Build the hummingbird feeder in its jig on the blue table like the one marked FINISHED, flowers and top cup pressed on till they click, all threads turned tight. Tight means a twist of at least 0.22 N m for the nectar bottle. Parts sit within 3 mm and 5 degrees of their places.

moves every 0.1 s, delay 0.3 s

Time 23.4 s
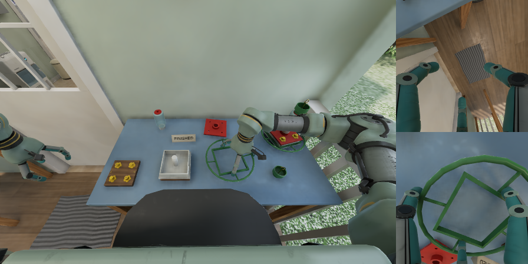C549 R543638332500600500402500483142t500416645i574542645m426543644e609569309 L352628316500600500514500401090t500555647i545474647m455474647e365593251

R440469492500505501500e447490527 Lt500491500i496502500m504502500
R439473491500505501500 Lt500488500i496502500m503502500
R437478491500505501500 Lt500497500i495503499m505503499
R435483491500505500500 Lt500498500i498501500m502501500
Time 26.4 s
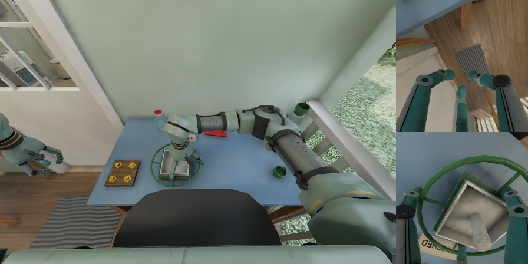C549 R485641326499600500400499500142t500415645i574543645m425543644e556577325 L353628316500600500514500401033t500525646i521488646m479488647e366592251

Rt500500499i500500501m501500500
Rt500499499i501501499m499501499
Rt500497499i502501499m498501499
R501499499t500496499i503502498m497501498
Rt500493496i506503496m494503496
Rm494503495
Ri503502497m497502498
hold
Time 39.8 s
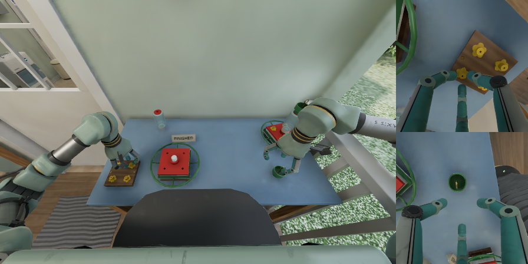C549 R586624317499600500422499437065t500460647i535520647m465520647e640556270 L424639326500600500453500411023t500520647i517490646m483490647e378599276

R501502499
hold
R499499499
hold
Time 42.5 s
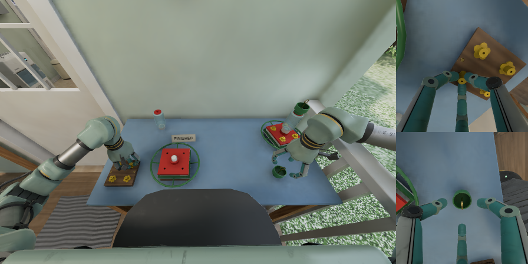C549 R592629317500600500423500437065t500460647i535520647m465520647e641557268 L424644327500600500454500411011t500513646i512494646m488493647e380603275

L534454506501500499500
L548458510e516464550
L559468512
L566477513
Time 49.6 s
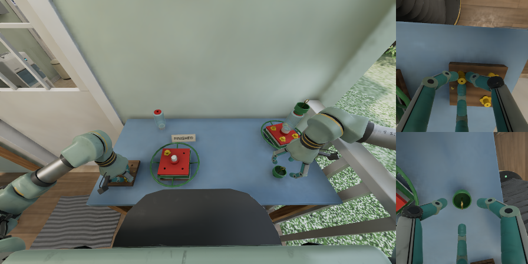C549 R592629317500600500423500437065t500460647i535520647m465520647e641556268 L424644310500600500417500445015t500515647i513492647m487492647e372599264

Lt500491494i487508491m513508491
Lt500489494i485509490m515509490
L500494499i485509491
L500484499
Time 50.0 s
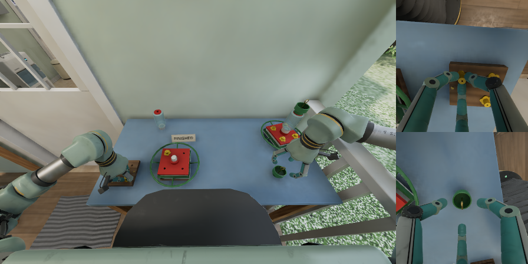C549 R592629317500600500423500437065t500460647i535520647m465520647e641556268 L424644310500600500417500444013t500514647i513492647m487493648e372599264

L506470500
L517458502500501500500
L533455504500502499500e510475546
L548459506500502499500e522479558
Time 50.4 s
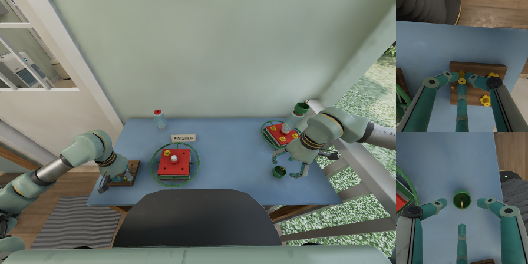C549 R592629317500600500423500437065t500460647i535520647m465520647e641556268 L424641310500600500417500444013t500514646i513492647m487493647e371596266

L559468508500502499500e535485565
L566476509500502500500e544488568
L568485509500502499500e550488564
L567493509501502499500e551491556
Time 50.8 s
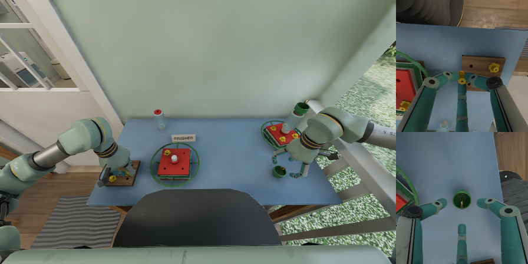C549 R592629317500600500423500437065t500460647i535520647m465520647e641556268 L435628312501600500416501446013t500514646i513492647m487493647e377589283

L557502507
L542509505501501499500
L525512502
hold
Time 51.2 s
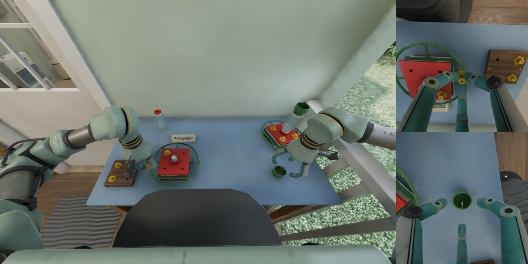C549 R592629317500600500423500437065t500460647i535520647m465520647e641556268 L457624315501600501415501448013t500514646i513492647m487493647e392585302

hold
L500500499
hold
hold
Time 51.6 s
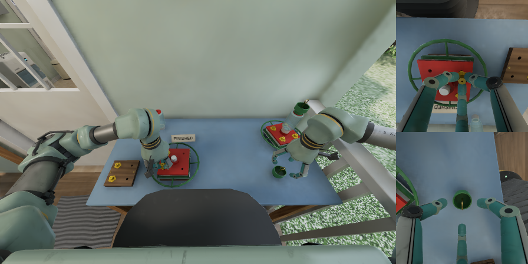C549 R592629317500600500423500437065t500460647i535520647m465520647e641556268 L466627316502600501415502448013t500514646i513492647m487493647e398588305

L500500499500501499500
L500502499500502499500
L499506498
L499509499
L499511498
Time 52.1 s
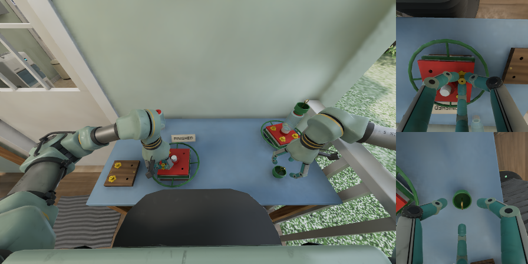C549 R592629317500600500423500437065t500460647i535520647m465520647e641556268 L466627316502600501414503449013t500514646i513492647m487493647e398589305

L499512499
L499512499
L499512499
L499511499
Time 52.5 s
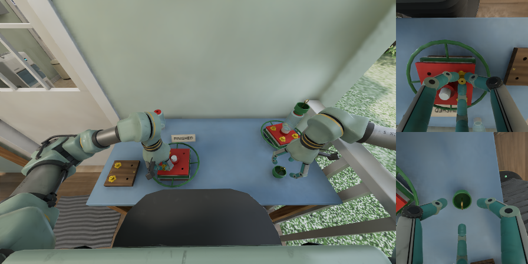C549 R592629317500600500423500437065t500460647i535520647m465520647e641556268 L466631316503600501414503450013t500514646i513492647m487493647e398592303

L499509499
L499506499e502509497
L499502499e502505499
L499498499500500500500
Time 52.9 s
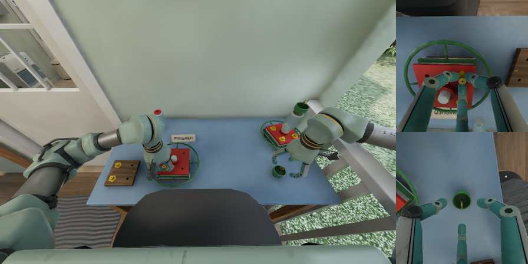C549 R592629317500600500423500437065t500460647i535520647m465520647e641556269 L466632317503600502414503450013t500514646i513492647m487493647e398593304

L499496499
hold
L499496498
hold
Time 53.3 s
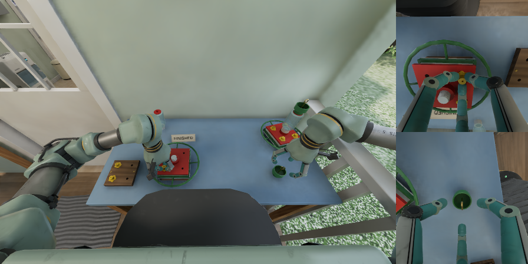C549 R592629317500600500423500437065t500460647i535520647m465520647e641556268 L466632317503600501414503450013t500514646i513492647m487493647e398593303

hold
hold
hold
L499500499
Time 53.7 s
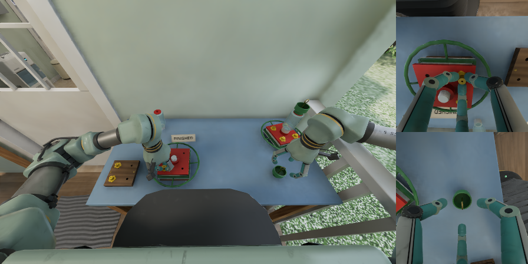C549 R592629317500600500423500437065t500460647i535520647m465520647e641556268 L466631316503600501414503450013t500514646i513492647m487493647e398592303

L499501499m515509491
Lt500493497i490506494m511506494
Lt500500499i498502497m502501498
Lt500505500i504498499m497498499
Lt500506501i505498500m495497500
Lt500506501
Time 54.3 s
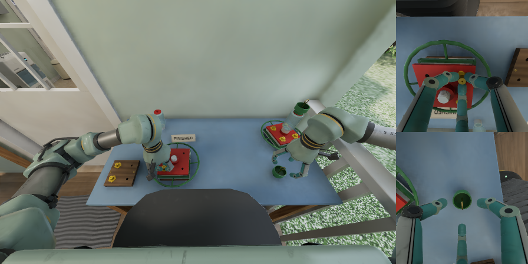C549 R592629317500600500423500437065t500460647i535520647m465520647e641556268 L466632316503600501414503450013t500514646i513492647m487493647e398593303

L499498499t500503501
L499489499500501500500t500501500i501499500m499499500
L495480500500502500500t500499500
L479474503500506501500
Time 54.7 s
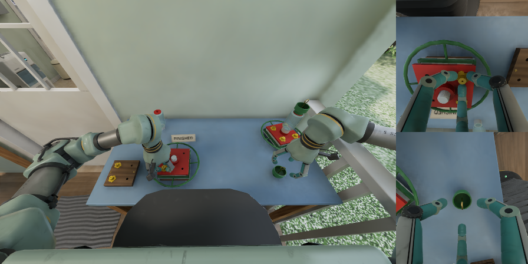C549 R592629317500600500423500437065t500460647i535520647m465520647e641556268 L466632316503600501414503450024t500520647i517490647m483490647e398593303

L460477506500510501500e470484484
L442487508500514501500e459496467
L433498509500515500500e455503456
L429508510500516501500e457506451
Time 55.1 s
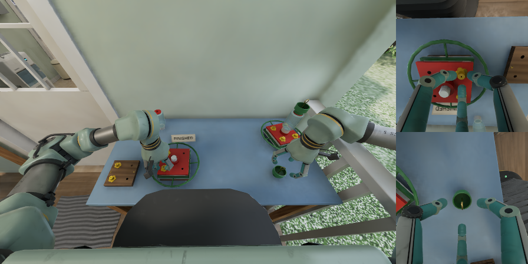C549 R592629317500600500423500437065t500460647i535520647m465520647e641556268 L463626317502600501412503453024t500520647i518490647m483490646e394586303

L430514511500515501500
L431518511500516501500
L432521510500515501500
L434523510500515501500e484519458
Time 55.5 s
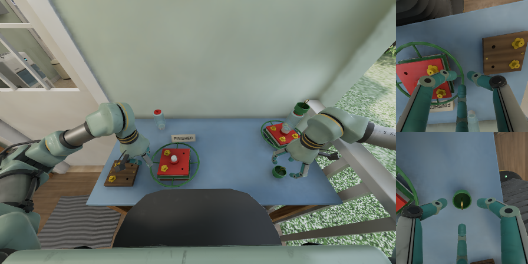C549 R592629317500600500423500437065t500460647i535520647m465520647e641556268 L442625320502600501405502468024t500520647i518490647m482490646e379588288

L438524509500514501500e491520464
L450522507500512502500e497520474
L464519504500508502500
L480512502
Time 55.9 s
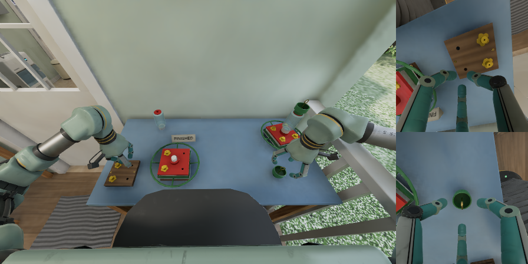C549 R592629317500600500423500437065t500460647i535520647m465520647e641556268 L420633324502600500401502485024t500520647i518490647m482490646e373593273

L491506500501502501500
L498500500
L500499499
hold
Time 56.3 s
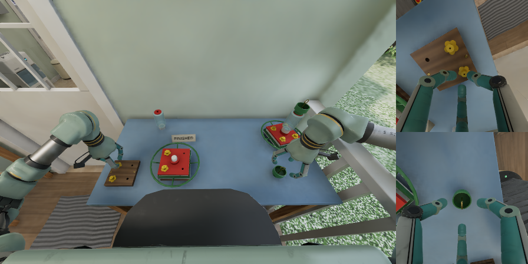C549 R592629317500600500423500437065t500460647i535520647m465520647e641556268 L408639326501600499400501494024t500520647i518490647m482490646e373597268

hold
L500504499
L501509499
L501513499
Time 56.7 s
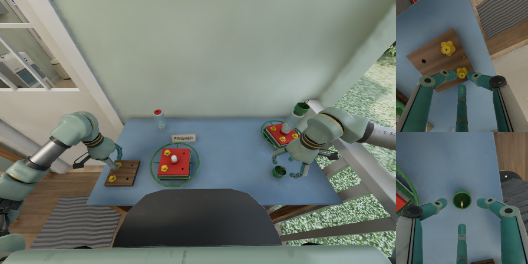C549 R592629317500600500423500437065t500460647i535520647m465520647e641556268 L408639326500600500400500494024t500520647i518490647m482490646e372597268

L500513500t500495500i497502500m503502500
L500509500t500494500i496502500m504502500
L500504499500499500500t500494500i496502500m504502500
L500500499t500494500i496503500m504502500
